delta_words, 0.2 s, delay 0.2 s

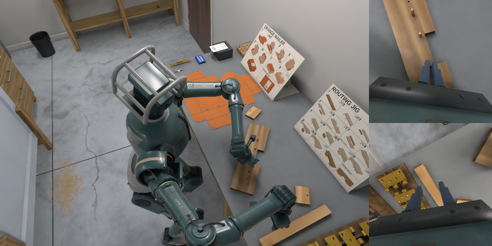R 248 1028 363, 0 100 -1, -14 0 99, 41. L 236 1132 705, 39 87 30, 62 0 -79, 6. Base. Camera 1176, -6 76 65, 100 8 0

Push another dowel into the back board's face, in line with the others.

R right 0 L down 7 tipaway 0 close 6 B500500500
